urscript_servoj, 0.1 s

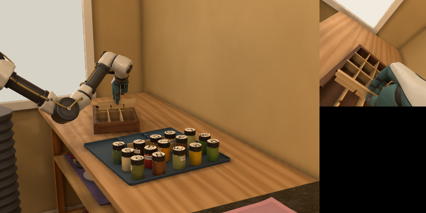R joints 46 30 90 62 -98 -37, 587 -313 126, 6 8 -100, 64 76 10, 1, tips 15 39 124, 21 55 125, 4 55 124, -10 40 66, -21 39 60. Torso joints 252. Base. Camera -860 -1678 637, 76 59 -26, 61 -79 -1
servoj([0.8092, 0.5230, 1.5662, 1.0749, -1.7063, -0.6383])
rq_move(253)
set_thumb([0.015, 0.039, 0.124])
set_index([0.021, 0.055, 0.125])
set_middle([0.004, 0.055, 0.124])
set_ring([-0.010, 0.040, 0.066])
set_little([-0.021, 0.039, 0.060])
set_torso([0.252])
set_base([0.000, 0.000, 0.0000])

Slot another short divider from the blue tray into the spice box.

servoj([0.8004, 0.4131, 1.5679, 0.9388, -1.6712, -0.6133])
rq_move(255)
set_thumb([0.015, 0.048, 0.121])
set_index([0.021, 0.050, 0.124])
set_middle([0.004, 0.051, 0.123])
set_ring([-0.011, 0.040, 0.066])
set_base([0.000, 0.000, 0.0001])
